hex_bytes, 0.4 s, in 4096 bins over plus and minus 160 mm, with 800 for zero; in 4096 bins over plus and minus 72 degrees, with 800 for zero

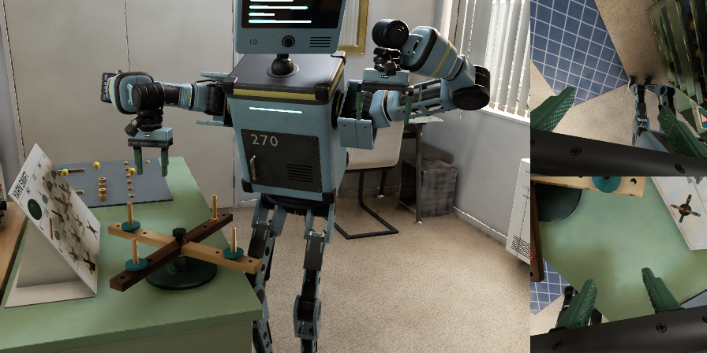R -307 443 1379, 0 100 -1, -99 0 14, 60. L 306 274 1330, -1 100 0, -94 -1 35, 110. Base. Camera 643, 0 31 95, 100 -1 0

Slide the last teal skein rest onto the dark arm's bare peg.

8018057FB80080080073880080080080080080000062962E860
